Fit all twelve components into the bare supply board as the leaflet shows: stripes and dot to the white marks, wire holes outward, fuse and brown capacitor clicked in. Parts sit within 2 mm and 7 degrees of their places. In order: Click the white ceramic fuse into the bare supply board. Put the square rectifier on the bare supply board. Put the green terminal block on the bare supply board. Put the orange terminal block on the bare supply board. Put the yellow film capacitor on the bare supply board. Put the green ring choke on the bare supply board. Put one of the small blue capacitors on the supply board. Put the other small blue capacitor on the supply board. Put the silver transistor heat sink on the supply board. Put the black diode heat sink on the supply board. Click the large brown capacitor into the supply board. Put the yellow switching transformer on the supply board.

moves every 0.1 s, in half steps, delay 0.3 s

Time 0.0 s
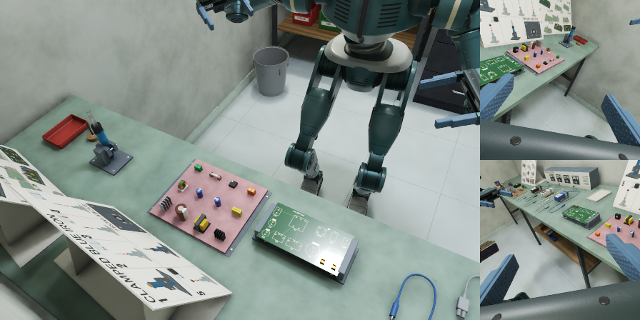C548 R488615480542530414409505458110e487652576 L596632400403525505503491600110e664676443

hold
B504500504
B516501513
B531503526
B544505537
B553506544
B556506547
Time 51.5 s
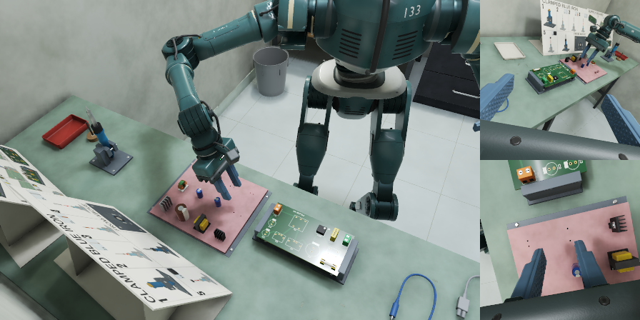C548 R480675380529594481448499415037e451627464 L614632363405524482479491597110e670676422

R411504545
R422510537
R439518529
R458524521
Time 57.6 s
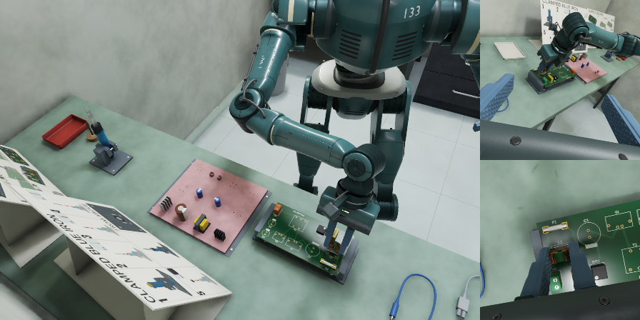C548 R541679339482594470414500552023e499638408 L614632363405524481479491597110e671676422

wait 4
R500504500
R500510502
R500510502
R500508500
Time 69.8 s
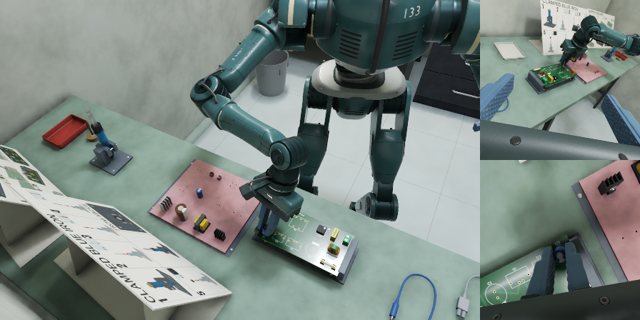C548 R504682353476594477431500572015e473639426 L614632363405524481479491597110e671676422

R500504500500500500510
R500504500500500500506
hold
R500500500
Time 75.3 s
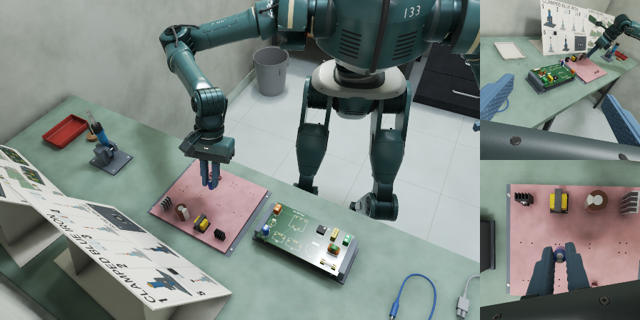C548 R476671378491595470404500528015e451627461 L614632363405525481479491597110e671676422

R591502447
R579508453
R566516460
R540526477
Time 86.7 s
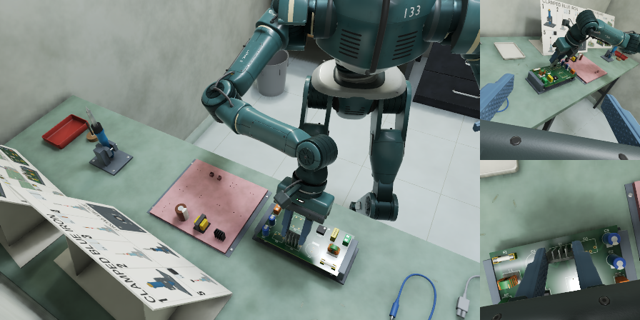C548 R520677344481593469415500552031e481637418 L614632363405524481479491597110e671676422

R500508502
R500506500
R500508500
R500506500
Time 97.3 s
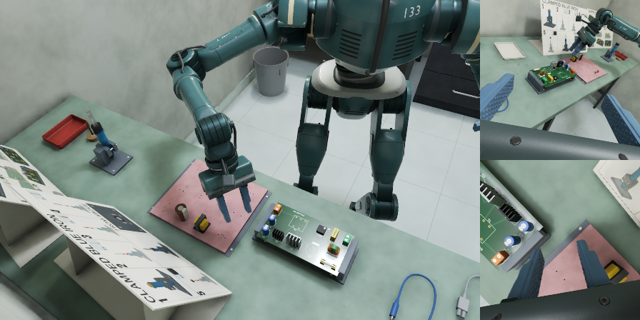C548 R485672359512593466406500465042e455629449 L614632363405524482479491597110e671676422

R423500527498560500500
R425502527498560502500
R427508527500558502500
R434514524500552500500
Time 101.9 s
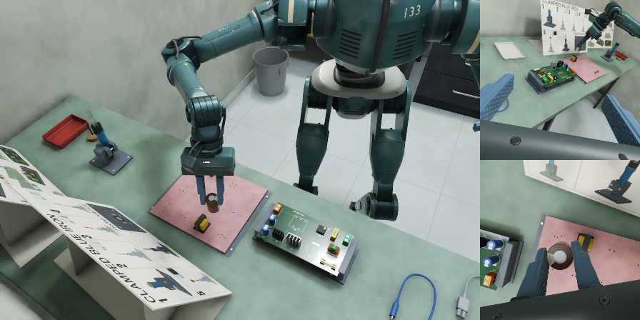C548 R480664360501593464400500495029e454627450 L614632363405524481479491597110e671676422

R591500465500446500500
R591500465500446498500
R589500466500448498500
R591500465500448500500
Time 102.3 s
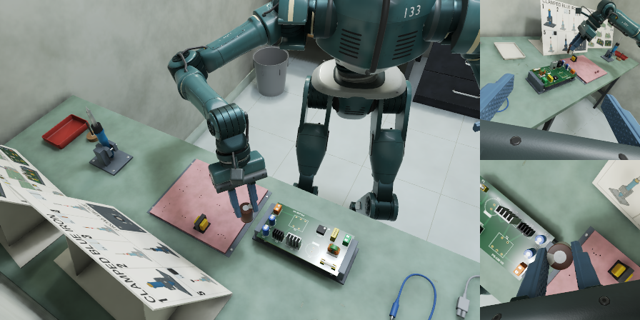C548 R500664353516593467411500455029e461629438 L614632363405525481479491597110e671676422

R593500465500448500500
R587504468500454500500
R569518474500470500500
R548534482498486500500
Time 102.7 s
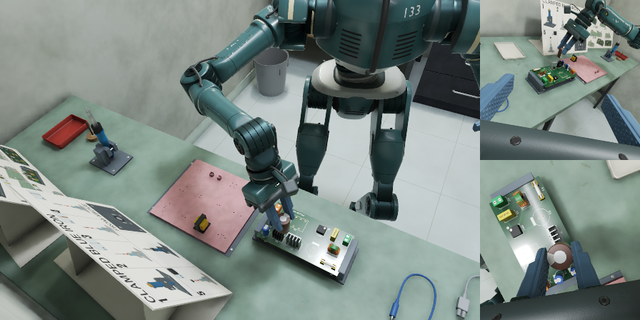C548 R522665345529593478439500421029e472630424 L614632363405525481479491597110e671676422

R525538491
R508534497500498500500
R500526500
R498520502
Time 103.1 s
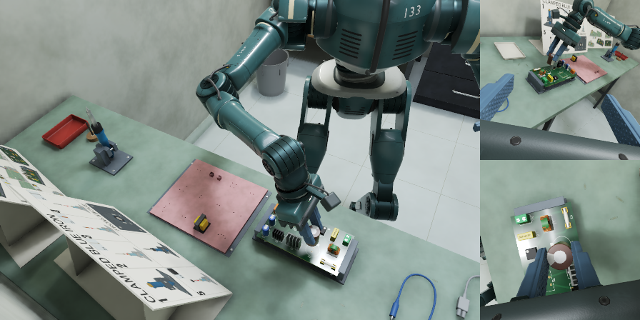C548 R531671341531593481448500415029e480632418 L614632363405525481479491597110e671676422

R498512502
R500508500
hold
hold
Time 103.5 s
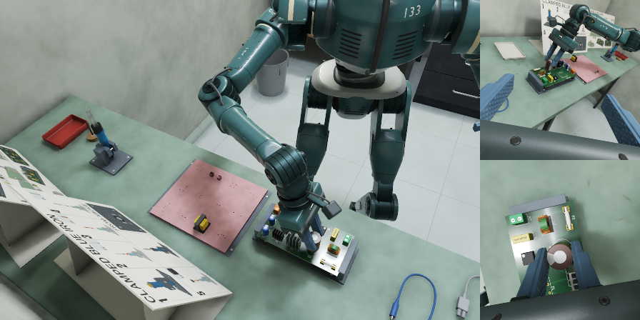C548 R531675341531593481448500414029e480634418 L614632363405525481479491597110e671676422

hold
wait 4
R500504498
R502510498
R502512500
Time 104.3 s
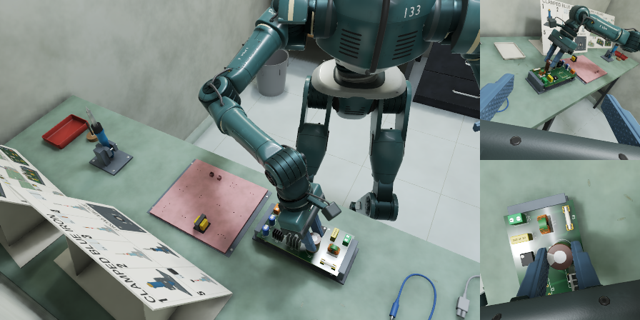C548 R531676341531593481448500415029e480634418 L614632363405524482479491597110e670676422

R500508500
R500508500
R500512500
R500514500
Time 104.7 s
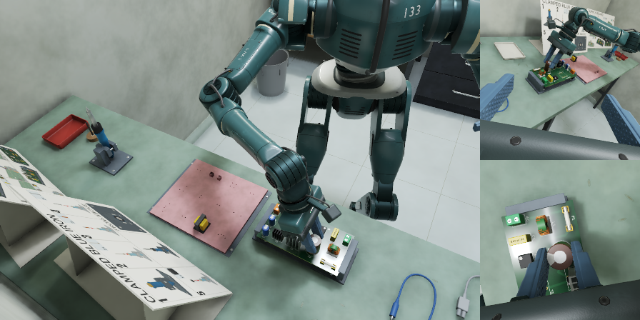C548 R532677341531593481448500415029e480635418 L614632364405524481479491597110e670676422

R500516500
R500518500
R500520500
R500522500
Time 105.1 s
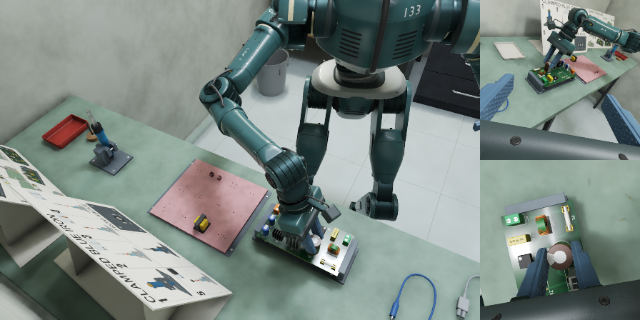C548 R532678341532593481448500415029e480635418 L615632364405524481479491597110e670676422

R500524500
hold
hold
hold
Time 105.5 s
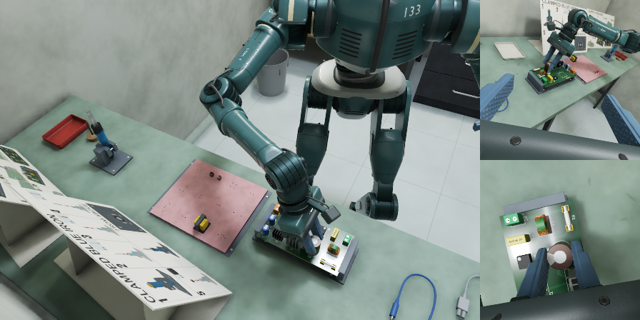C548 R532679341532593480448500415029e480636418 L615632364405524481479491597110e670676422

R500510500
R500504500
R500500500
R500498500
hold
R500496500
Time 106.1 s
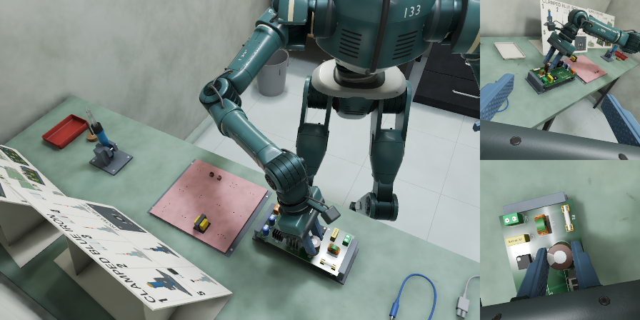C548 R532679341532593481448500415029e480636418 L614632363405524481479491597110e670676422

hold
hold
R500498500500500500510
R500498500500500500506
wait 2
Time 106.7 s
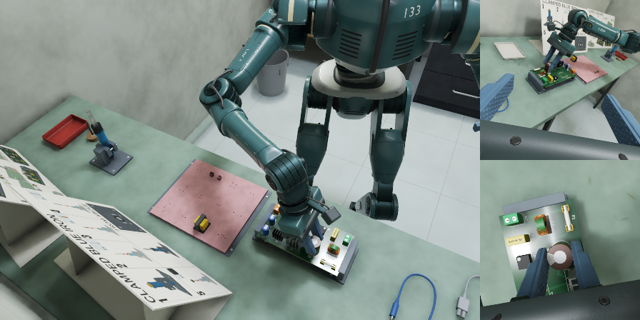C548 R532679341531593481448500415031e480635418 L614632363405524482479491597110e671676422

R498488500
R498464500
R475454509
R438466521
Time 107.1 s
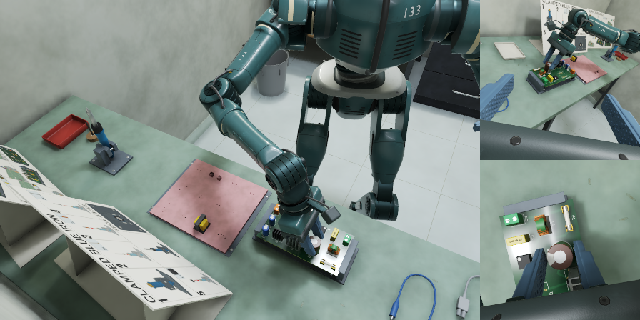C548 R532677341531593481448500415035e480635418 L614632363405525481479491597110e671676422

R409482533
R399494536
R397500536502500502512
R399502536
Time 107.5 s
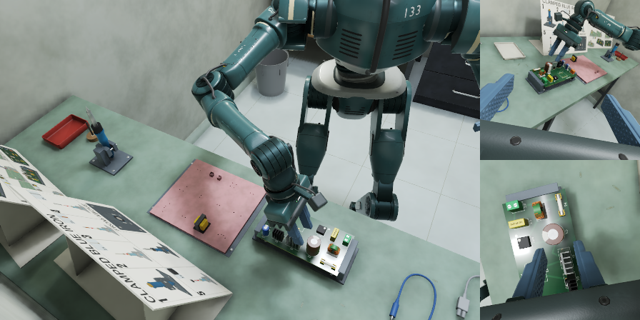C548 R520670345531593480448500415035e473632424 L614632363405524482479491597110e670676422

R397500536
R399502536
R397504534502500502500
R397508534
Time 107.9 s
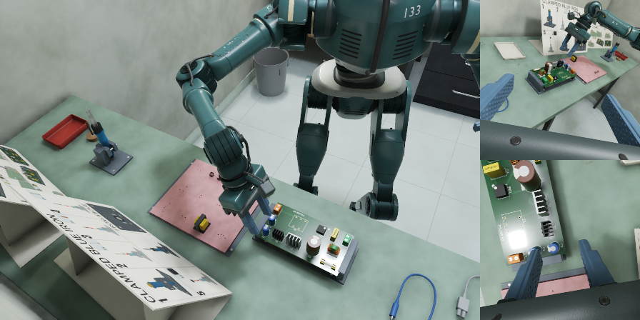C548 R497670353531593481448500415047e463630435 L614632363405524482479491597110e670676422

R405516533
R417526532
R436532523
R459534513
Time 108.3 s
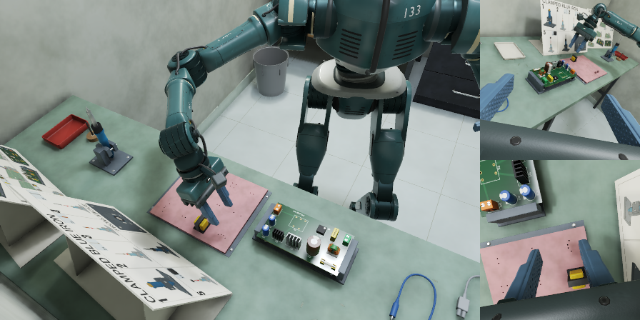C548 R475672360530594482448500415047e457629445 L614632363405524482479491597110e670676422

R479530506502500502500
R492522503
R498518500
R500512500
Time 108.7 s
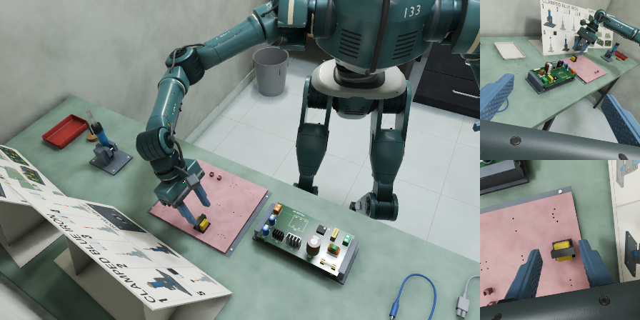C548 R465679364529594482448500415047e456630448 L614632363405524481479491597110e670676422

R500506500
R500502500
hold
hold
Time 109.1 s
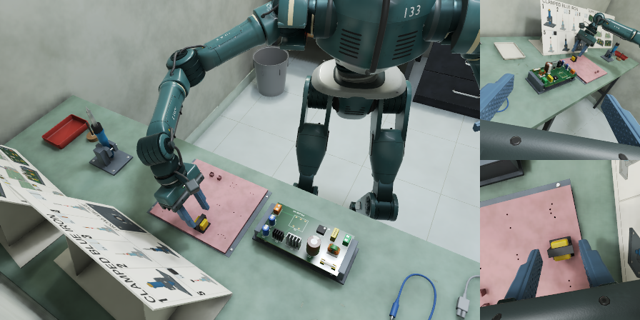C548 R464681364529594482448500415047e456631448 L614632363405524481479491597110e671676422

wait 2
R502514500
R502526500
R500526500
R498520500
R500514502
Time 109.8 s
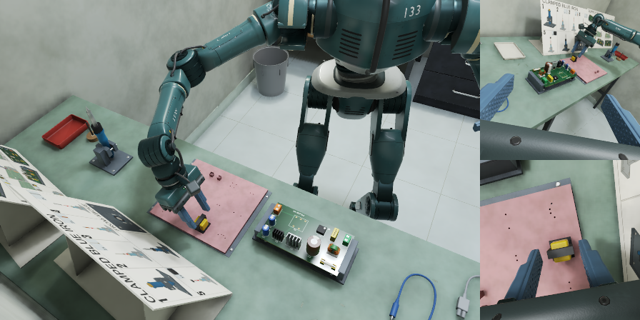C548 R465684363529594482448500415047e457632448 L614632363405524481479491597110e671676422

R500510502
hold
hold
R500500500500500500460
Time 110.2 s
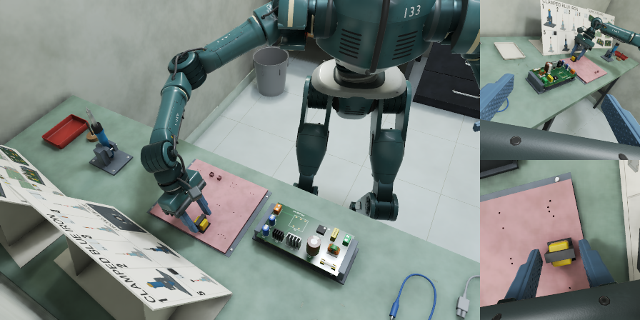C548 R465688364529594482448500415047e457633448 L614632363405524481479491597110e671676422

R500500500500500500460
R500500500500500500460
R500500500500500500464
hold
hold
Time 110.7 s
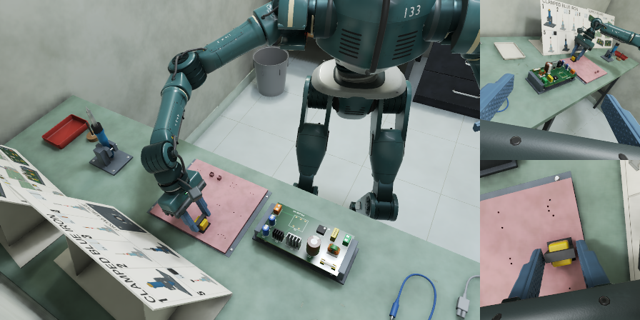C548 R465688364529594482448500415035e457633448 L614632363405524481479491597110e671676422

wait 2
R500490500
R500478500500502500500
R506456497498512500500
R514438496498524500500
R532432496500540500500
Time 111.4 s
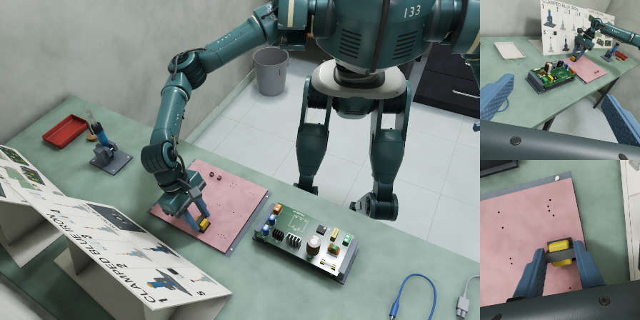C548 R465686364529594482448500415034e457632448 L614632363405525482479491597110e671676422

R550438496500554500500
R564450495500560500500
R574462494500562500500
R581476491498562500500
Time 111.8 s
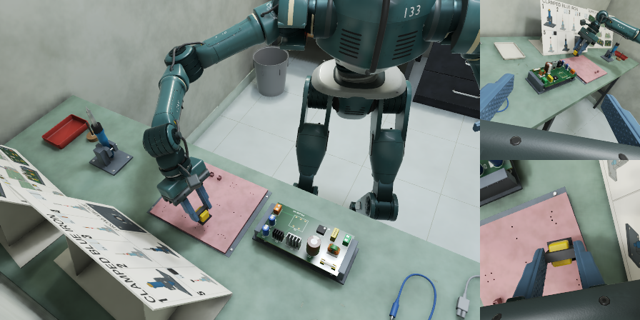C548 R470674363524594476429500429034e454628452 L614632363405524482479491597110e670676422

R585486490498564498500
R584494492500562498500e517502458
R586496492500562498500
R586498492500562500500
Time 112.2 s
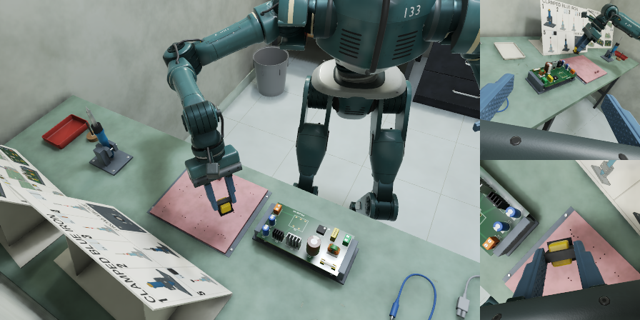C548 R486666362510594467405499469034e456628448 L614632363405524482479491597110e670676422

R586500492500562500500
R584500492498562500500
R584502492498558500500
R570518494500542500500
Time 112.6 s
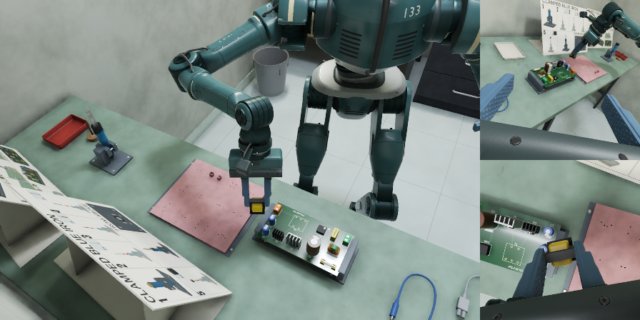C548 R505666360494594466401500515034e464630434 L614632363405525481479491597110e671676422

R552534496500524500500
R528540499
R510536499
R500530500
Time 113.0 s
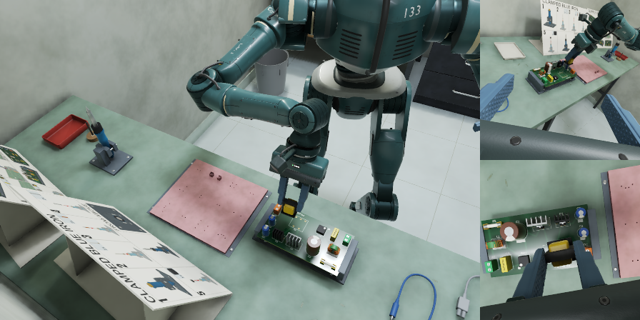C548 R522669359482594471413499550034e476634422 L615632363405525481479491597110e671676422

R500520500
R500512500
R500508502
hold
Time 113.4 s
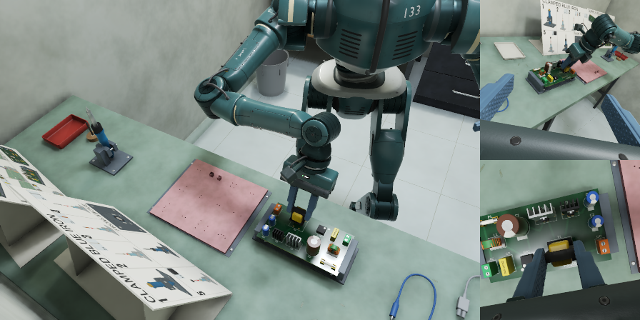C548 R524676359482594471414499552034e477637422 L614632363405525481479491597110e671676422

R500502500
hold
hold
R500498500
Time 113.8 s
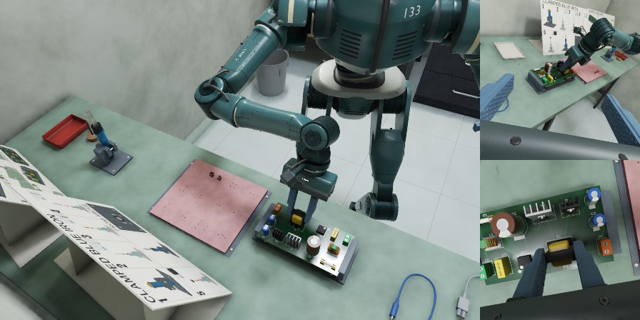C548 R524678359482594471414500552034e476637422 L614632363405524481479491597110e671676422

hold
hold
R500500500500502500500
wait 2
R500504500
R500508500
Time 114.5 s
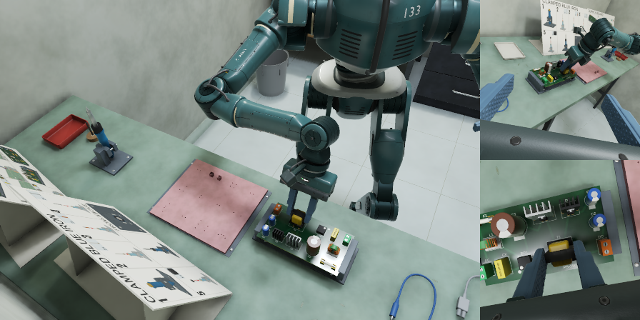C548 R524678359482594471415500552034e477637422 L614632363405524482479491597110e671676422

R500508500502500498500
R500506500502500496500
R500506500502500496500
R500508500
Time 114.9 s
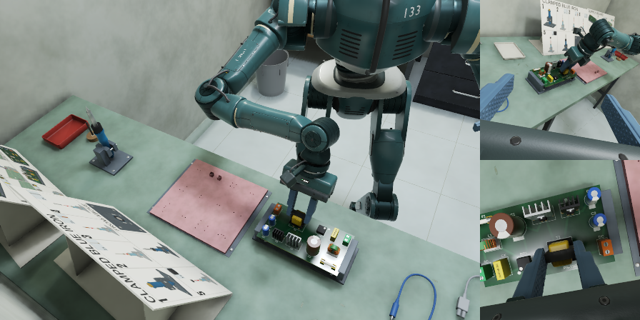C548 R524679359482594472415500552034e477638422 L614632363405524482479491597110e671676422

R500510500
R500514500
hold
hold
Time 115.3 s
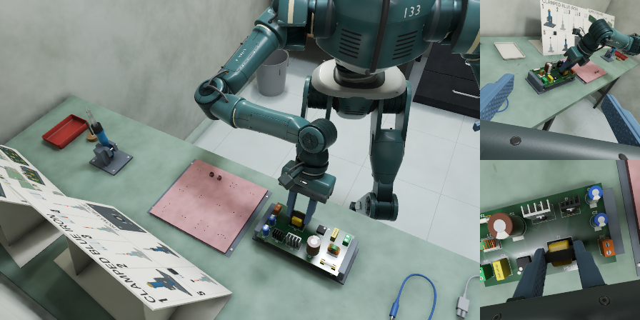C548 R524679359484595472415501552034e476638423 L615632364405524481479491597110e670676422

R500508502
R500502502
R502496502
R500492500
R500496500
R500506500
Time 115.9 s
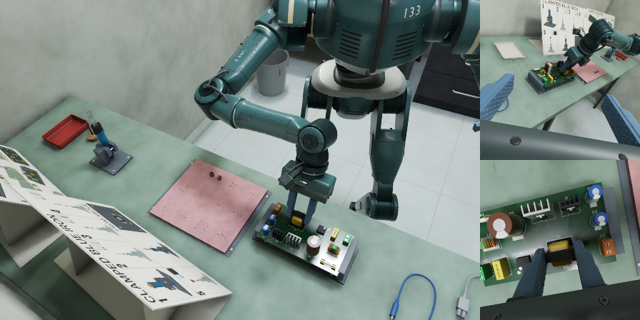C548 R524679359484595472415501552034e476638423 L614632363405524481479491597110e671676422

R500508500
R500508500
R500508500
R500506500
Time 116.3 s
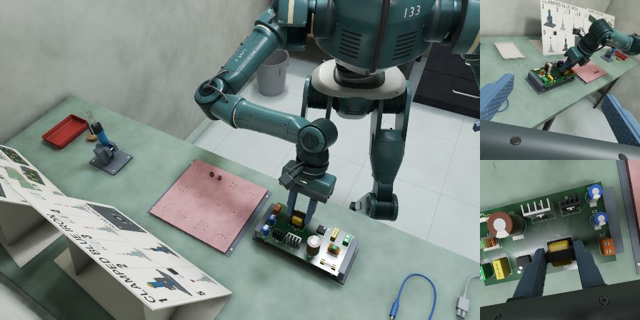C548 R524680359484595472415501552034e476638423 L614632363405524481479491597110e671676422

hold
R500502500
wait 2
R500502500500500500510
R500502500500500500505
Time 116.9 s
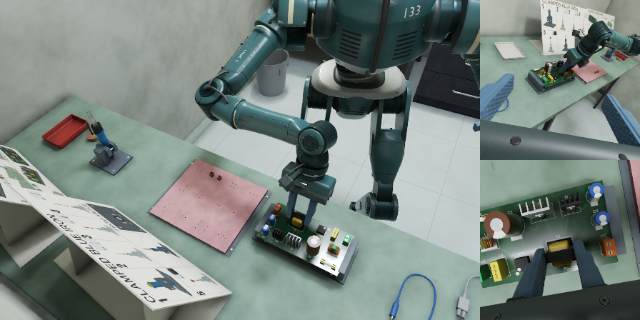C548 R524681359484595472415501552034e476639423 L614632364405524481479491597110e671676422

hold
hold
R500488500
R500468500
R498444500
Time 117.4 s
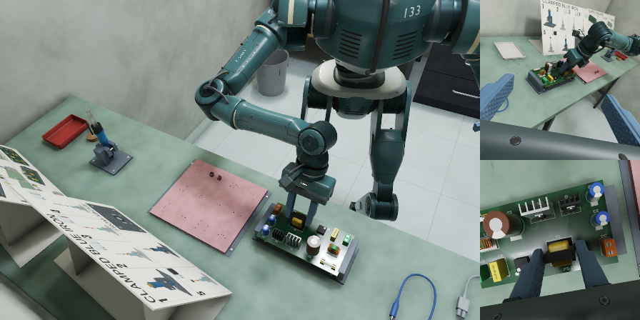C548 R524681359484595472415501552039e476639423 L614632363405524482479491597110e671676422

R494426505
R482420514e480456502
R463422528e462442518
R447436542502500500540e450446538
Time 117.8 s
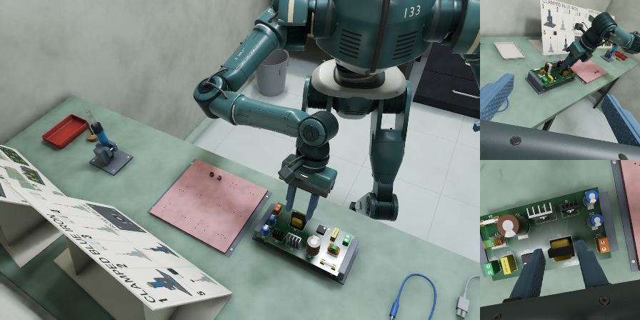C548 R523667360484595472415501552039e476634422 L614632363405524482479491597110e671676422

R435452550502500500540e442452557
R432466554500500500540e445462567
R428476559500500500540
R432484554502500500540
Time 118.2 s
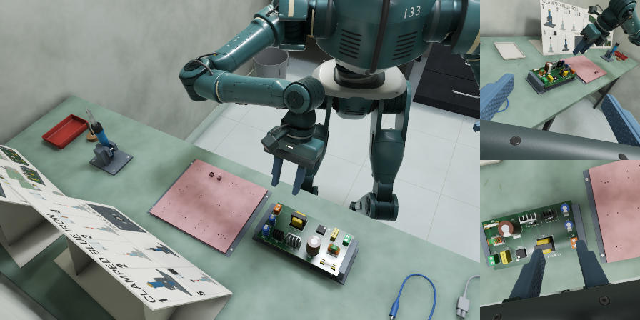C548 R513655368484595472415501552049e465623429 L614632363405524482479491597110e671676422

R439492549502500500540
R450494540502500500534
R463496528
R478498517
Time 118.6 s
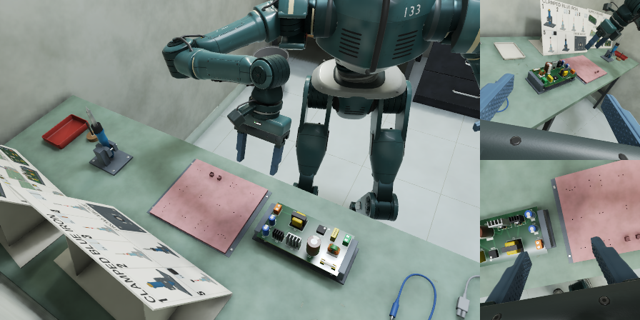C548 R498651380484595472415501552085e455619446 L614632363405524482479491597110e670676422

R491500507
hold
hold
hold
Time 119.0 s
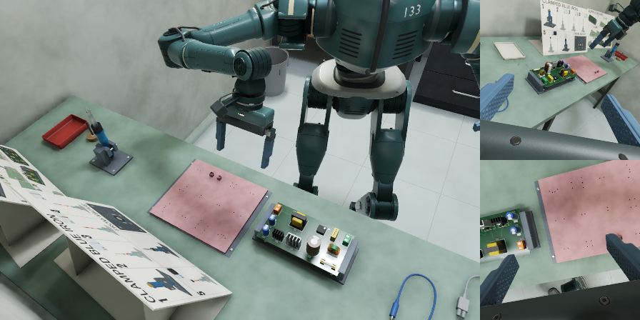C548 R492651384484595472414501552110e453619453 L614632363405524482479491597110e670676422

hold
hold
hold
hold
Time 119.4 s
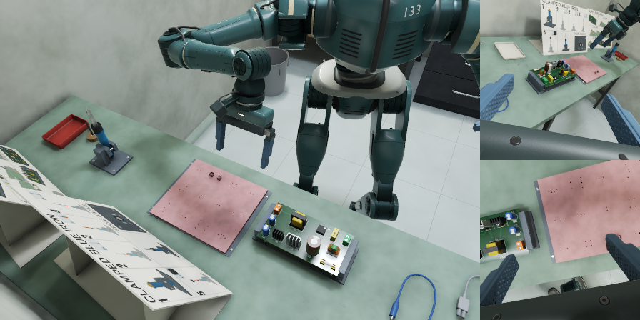C548 R492651384484595473415501552110e453619453 L614632363405524482479491597110e670676422

hold
hold
hold
hold
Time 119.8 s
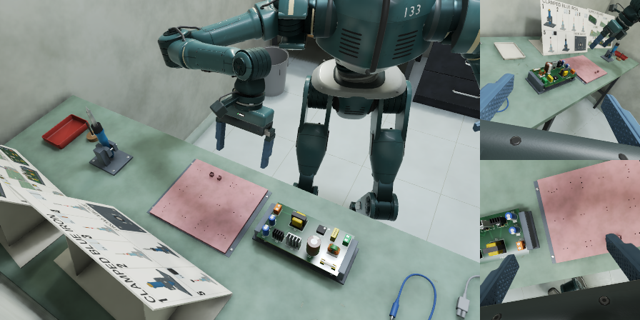C548 R492651384484595473415501552110e453619453 L614632363405524481479491597110e670676422

done
